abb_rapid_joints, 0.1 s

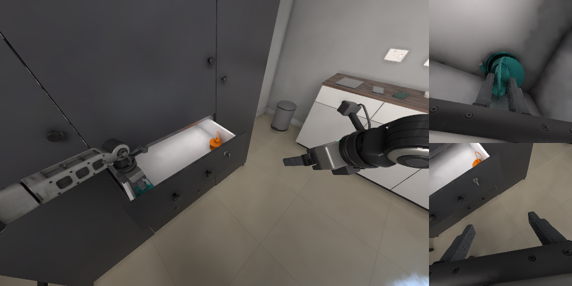R joints 107 73 -111 135 63 -54 -133, 424 -207 321, 56 26 -79, 42 -91 0, 94. L joints 33 53 -48 86 -118 78 -10, 437 346 78, 2 -5 -100, -55 -84 2, 24. Torso joints 443. Base. Head 6 42. Camera 123 8 623, 74 7 -67, 10 -100 0
T_ROB_R: MoveAbsJ [106.9,73.2,-111.2,135.2,63.0,-53.8,-133.4], vmax, fine, tool0;
T_ROB_R: g_MoveTo 93.9;
T_ROB_L: MoveAbsJ [33.3,53.0,-48.1,85.8,-118.1,78.1,-10.4], vmax, fine, tool0;
T_ROB_L: g_MoveTo 23.7;
Set_torso [443.4];
Set_base [0.0,0.0,0.0];
Set_head [5.6,42.0];

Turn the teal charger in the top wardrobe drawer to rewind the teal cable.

T_ROB_R: MoveAbsJ [106.9,73.2,-111.2,135.2,63.0,-53.8,-133.5], vmax, fine, tool0;
T_ROB_L: MoveAbsJ [34.9,51.8,-49.3,85.2,-119.3,80.1,-11.2], vmax, fine, tool0;
T_ROB_L: g_MoveTo 0.3;
Set_head [5.5,42.0];
